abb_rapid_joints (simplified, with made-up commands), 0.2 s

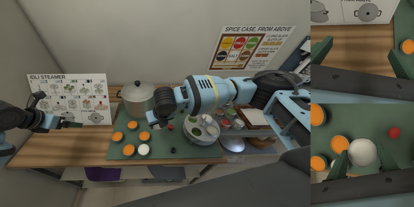R joints 107 31 -98 114 70 -79 77, 463 -93 124, 24 4 -97, 16 -99 0, 55. L joints 52 47 -20 113 56 -89 9, 530 304 162, 46 -22 -86, -43 -90 0, 110. Torso joints 454. Base. Head -12 45. Camera 165 -17 571, 69 -15 -71, -21 -98 0
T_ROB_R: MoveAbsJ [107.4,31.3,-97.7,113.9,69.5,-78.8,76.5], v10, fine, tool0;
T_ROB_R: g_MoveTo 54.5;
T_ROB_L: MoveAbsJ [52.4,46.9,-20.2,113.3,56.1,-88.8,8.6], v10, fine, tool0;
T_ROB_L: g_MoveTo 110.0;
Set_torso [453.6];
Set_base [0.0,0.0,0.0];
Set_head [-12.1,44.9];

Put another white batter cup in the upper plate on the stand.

T_ROB_R: MoveAbsJ [107.5,39.8,-97.9,121.9,68.6,-80.6,81.8], v300, fine, tool0;
T_ROB_R: g_MoveTo 44.6;
T_ROB_L: MoveAbsJ [52.1,46.8,-20.4,113.1,55.9,-88.6,8.5], v10, fine, tool0;
Set_torso [455.5];
Set_base [-0.2,0.1,0.0];
Set_head [-12.1,44.8];
